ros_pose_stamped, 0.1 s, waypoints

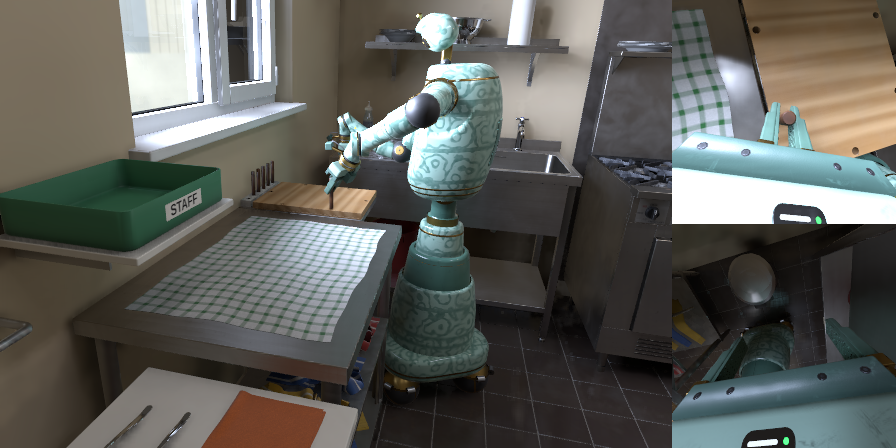R 465 -242 900, 0 0 -100, 0 -100 0, 110. L 378 344 963, 52 -24 -82, -41 -91 1, 13. Base. Camera -38 1885 1413, 23 -91 -34, -97 -26 3
right_pose: {position: {x: 0.4654, y: -0.2418, z: 0.9004}, orientation: {x: -1.000, y: 0.000, z: 0.000, w: 0.000}}
right_gripper: {position: 0.1100}
left_pose: {position: {x: 0.3779, y: 0.3437, z: 0.9629}, orientation: {x: 0.933, y: -0.200, z: 0.291, w: 0.065}}
left_gripper: {position: 0.0127}
base: {forward: 0.0000, left: 0.0000, turn_left: 0.000}

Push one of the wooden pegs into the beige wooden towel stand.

right_pose: {position: {x: 0.4656, y: -0.2418, z: 0.9003}, orientation: {x: -1.000, y: 0.000, z: 0.000, w: 0.000}}
left_pose: {position: {x: 0.3774, y: 0.3434, z: 0.9537}, orientation: {x: 0.932, y: -0.202, z: 0.293, w: 0.063}}
left_gripper: {position: 0.0036}
base: {forward: -0.0005, left: -0.0003, turn_left: 0.000}
